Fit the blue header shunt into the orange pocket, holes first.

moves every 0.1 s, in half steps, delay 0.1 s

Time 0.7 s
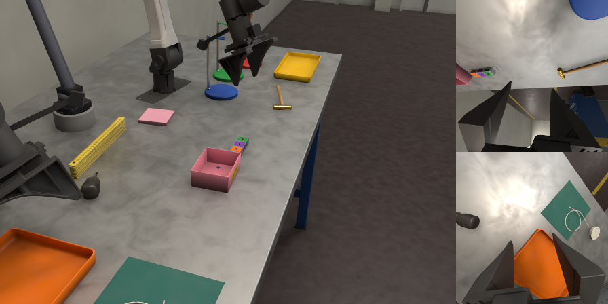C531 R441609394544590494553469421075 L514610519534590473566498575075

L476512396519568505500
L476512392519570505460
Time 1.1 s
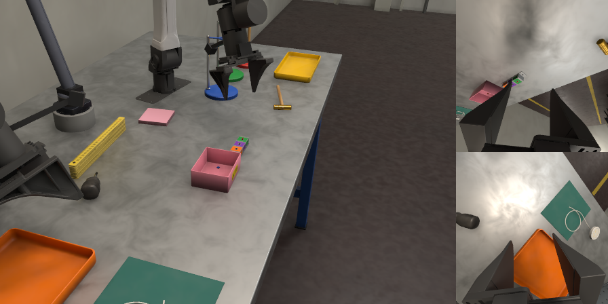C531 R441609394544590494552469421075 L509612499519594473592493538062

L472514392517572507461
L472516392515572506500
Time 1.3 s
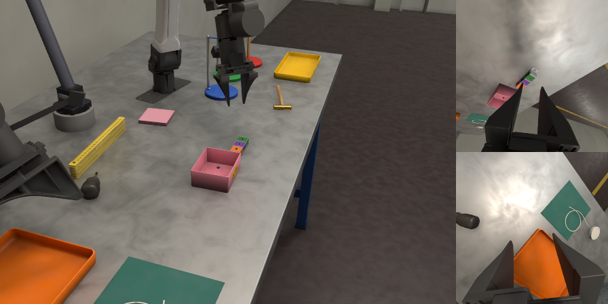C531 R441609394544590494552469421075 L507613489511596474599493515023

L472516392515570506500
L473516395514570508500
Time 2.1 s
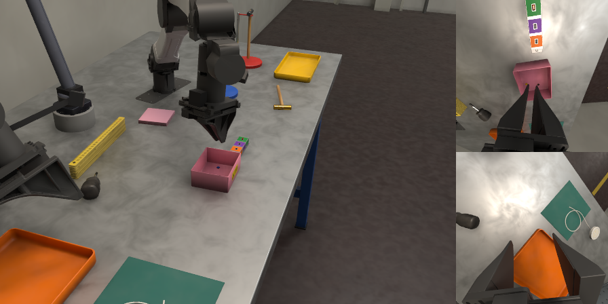C531 R441609394544590494553469421075 L498617456491599487582500442013

hold
hold
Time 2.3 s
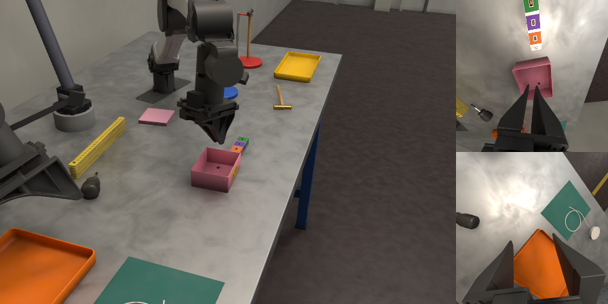C531 R441609394544590494552469421075 L498617455490599488580500440013

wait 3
L494508500501500503500
L492512499501498503500
L491526501501498503500
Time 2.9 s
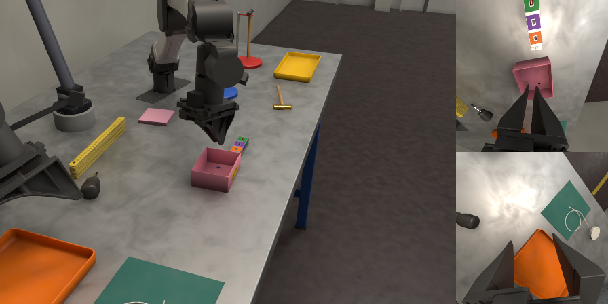C531 R441609394544590494553469421075 L498617455490599488580501440013

L493536502500498504500
L495544502
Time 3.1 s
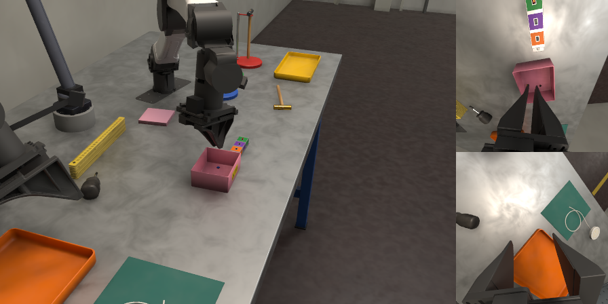C531 R441609394544590494553469421075 L497621455489599489580502441013

L496544500499498502500
L499538502
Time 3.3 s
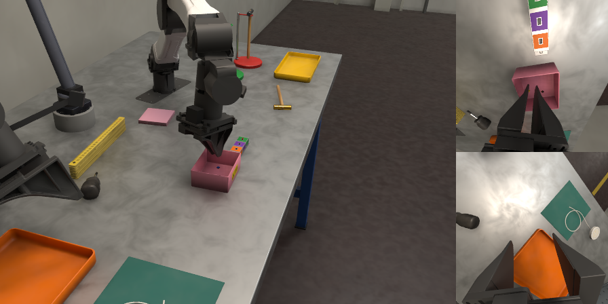C531 R441609394544590494552469421075 L497626455488599489581503441013

L500530500
L500522500
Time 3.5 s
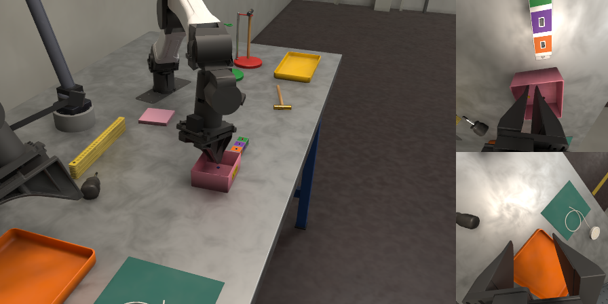C531 R441609394544590494553469421075 L497630456488599489581504441013

L500518500
L500512500
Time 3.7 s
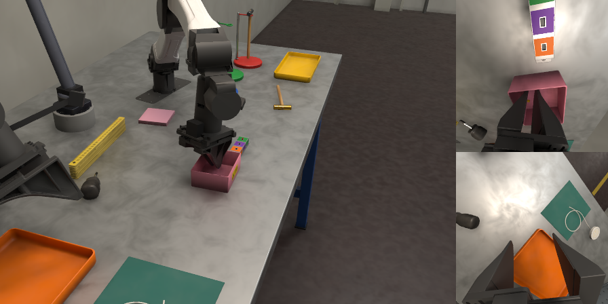C531 R441609394544590494552469421075 L497633456488599489581503441013

L501508498498500499500
hold
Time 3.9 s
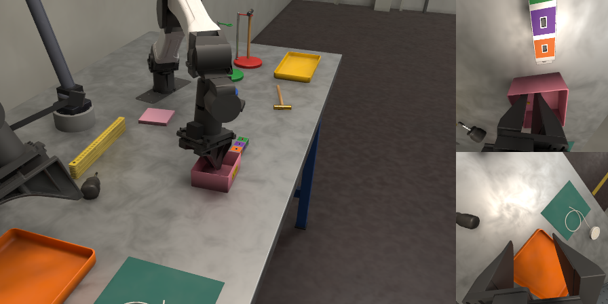C531 R441609394544590494553469421075 L497634456488599489581503441013

L504506500
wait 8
L504498500500502500500
L508492501
hold
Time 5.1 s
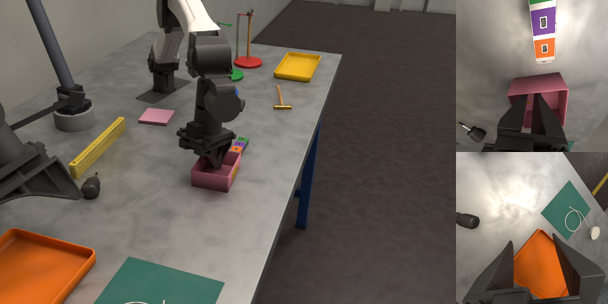C531 R441609394544590494553469421075 L497634456488599489581503441013

L505502498
L501508496
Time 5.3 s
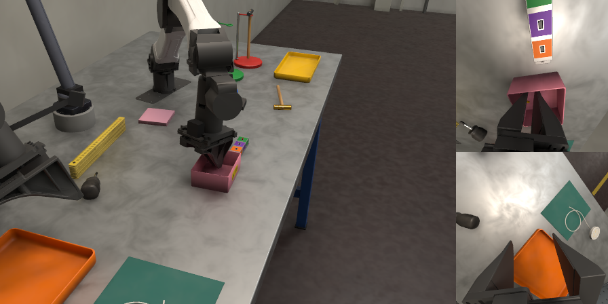C531 R441609394544590494553469421075 L498633456488599490580504441013

L501510498
L502512501
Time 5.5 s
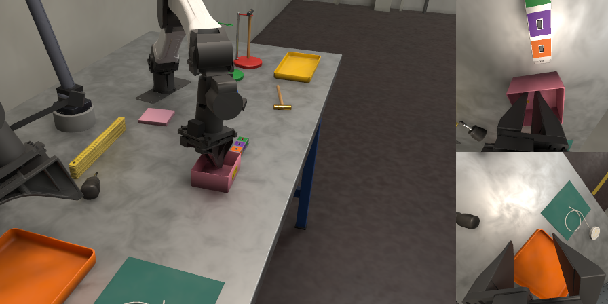C531 R441609394544590494553469421075 L497633456488599489580503441013

L501514503
L503514503502498501500
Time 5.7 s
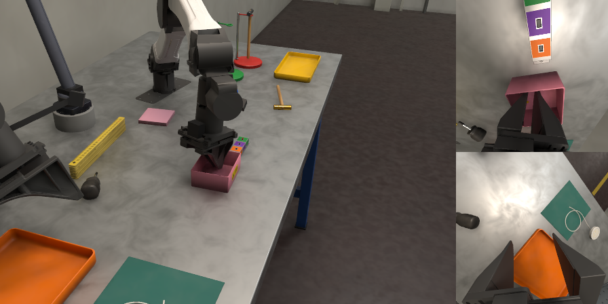C531 R441609394544590494553469421075 L497633455488599489580503440013

L499516502
hold
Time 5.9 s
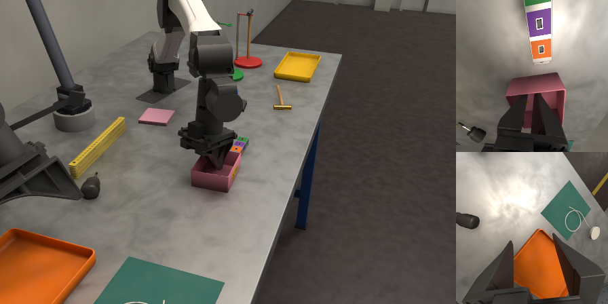C531 R441609394544590494553469421075 L498634456489599489581503441013

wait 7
L500514500502500501494
hold
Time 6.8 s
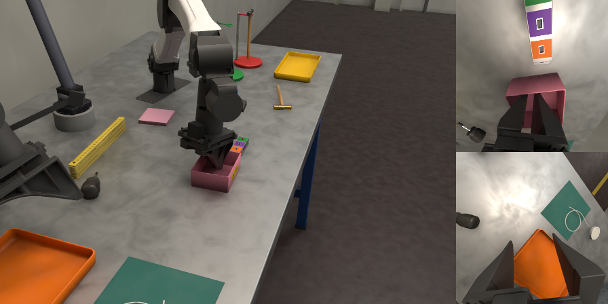C531 R441609394544590494553469421075 L497634456488599489581503441013

hold
hold
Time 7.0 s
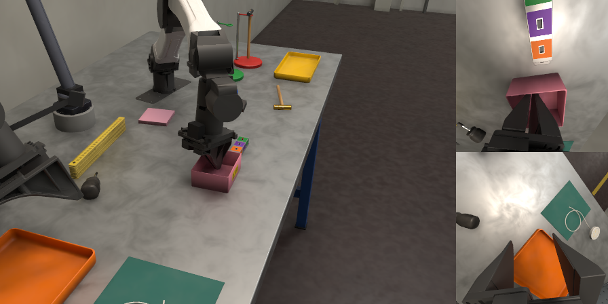C531 R441609394544590494553469421075 L497634456488599489580503441004

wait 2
L500506500
L500494500
L502474501
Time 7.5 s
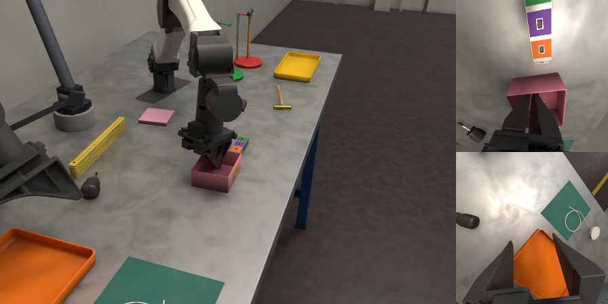C531 R441609394544590494553469421075 L497633456488599489581503441005

L502456501
L500446500501494503500
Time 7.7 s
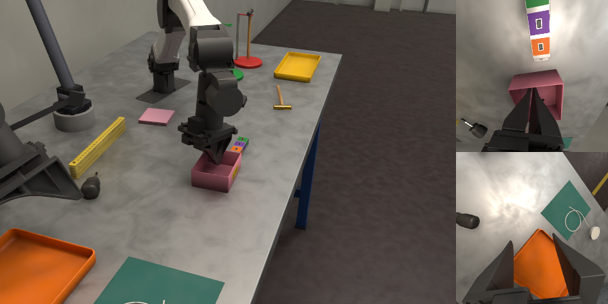C531 R441609394544590494553469421075 L498629456488599489581503441005

R502500501 L499444502500488504500
R506498507494494500500 L500452504498474506500
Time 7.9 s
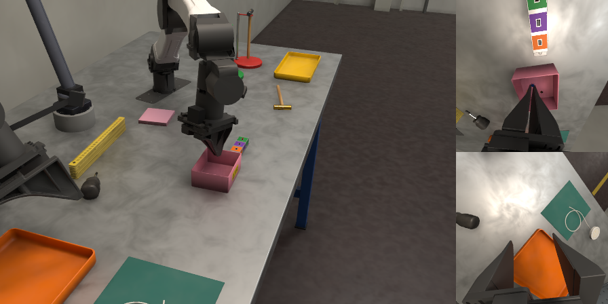C531 R441609394544590494553469421075 L498624455488599489582504443005

R511498515487488499500 L502462507496458511500
R524494533477476498500 L503476510496442516500
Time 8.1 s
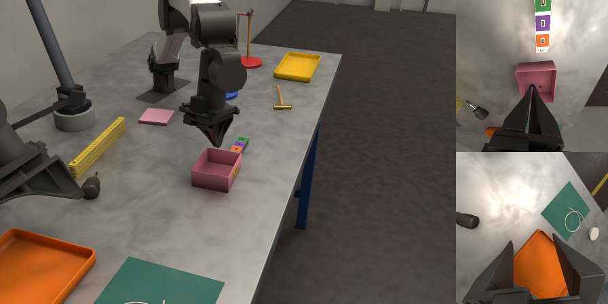C531 R442609395544590493554467423075 L498619456487598487587505451005

R535492548467466496500 L503480508493434519500
R545490561459458495500 L504480506490430520500
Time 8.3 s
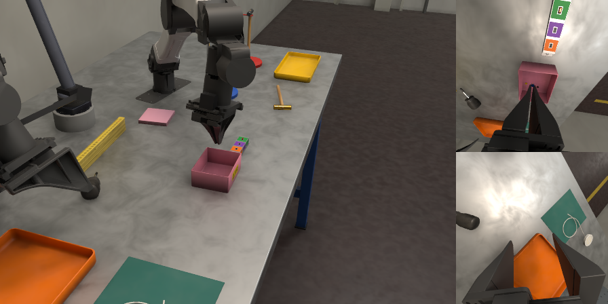C531 R445608398545589490561461431075 L498618457484597483595510470005

R550492569454454492500 L504478506489430522500
R554492575450452491500 L504478506491430522500
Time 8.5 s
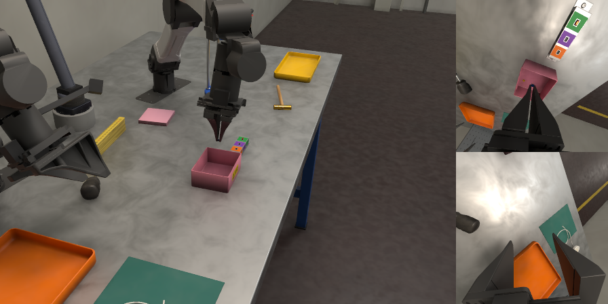C531 R450607404549586484569451447075 L498617458483596476598516493005

R556490576449452488500 L502480507492432525500
R557488578448452484500 L502482507493432528500
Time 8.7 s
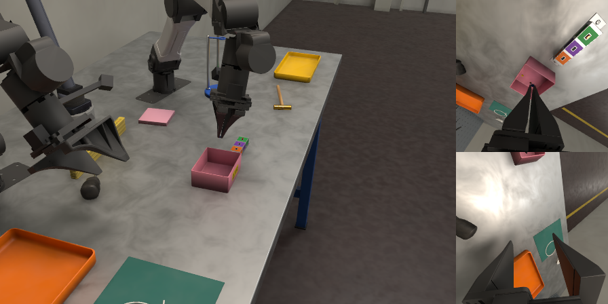C531 R455606412555581479575441468075 L499615458482594470596524516005

R558488581447452481500 L503482508493432529500
R561488584449454478500 L504482506492432531500
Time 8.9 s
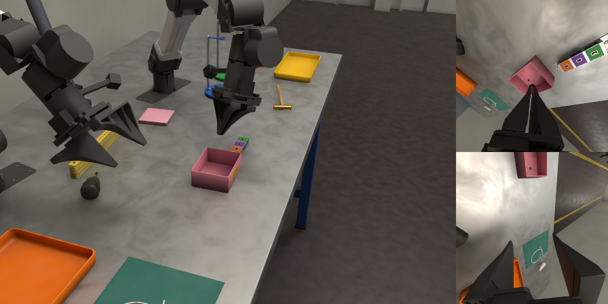C531 R460605417561576476575435486075 L499614459480592465590531531005

R567486587449454476500 L503480508491432533500
R568488589451458472500 L503480508492434536500
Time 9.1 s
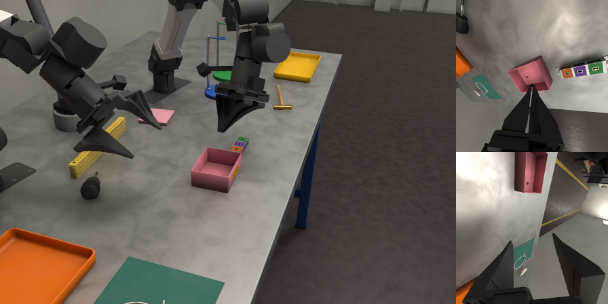C531 R466604425570566473570430510075 L499613459480589459576540550005

R567492591452460470460 L503480508492436536500
R565492592457462468460 L504482506492438538500
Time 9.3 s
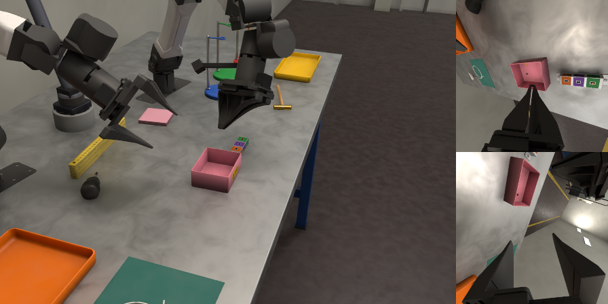C531 R475601436582552475557427537073 L500611460479585451552552568005

R565490590459464467460 L503482508493440540500
R563488587464468466474 L505482510492440542500
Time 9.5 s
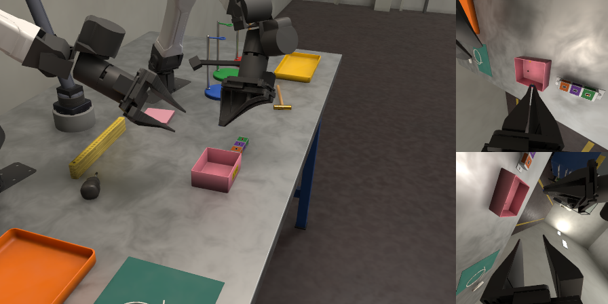C531 R482600445590539480544428554030 L500610461479581445530559575005

R556492576470474471500 L505482510493440545500
R540496557481482477500 L503482510492442546500
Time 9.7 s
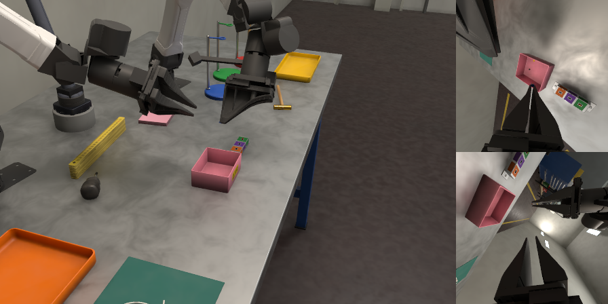C531 R488599453595527485529431566015 L501609462480577440505562578005

R527498536487488484500 L503482508492444546500
R513496520 L503482508492450542500
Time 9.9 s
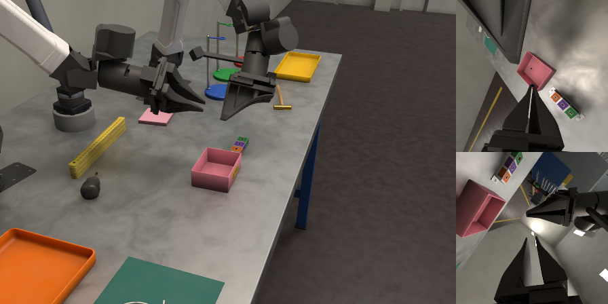C531 R492599458597520489521433571015 L501607463480573434480563575005

L504484506491456539500
L502486505493468529500
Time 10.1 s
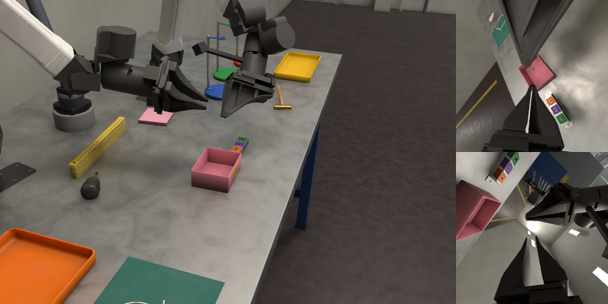C531 R492599460598517491519434573015 L501606463481569430459559569005

L500490504496478520500
L501492503498488510500
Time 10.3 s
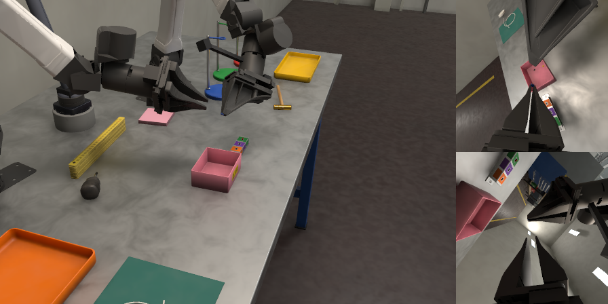C531 R492599460598517491519434573015 L502605464482566427446556563005

hold
hold
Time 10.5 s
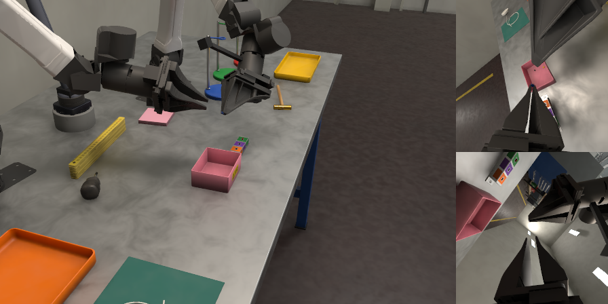C531 R492599460598517491519434573015 L502605464483565426443554561005

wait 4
R506502502
R509504504501498498500
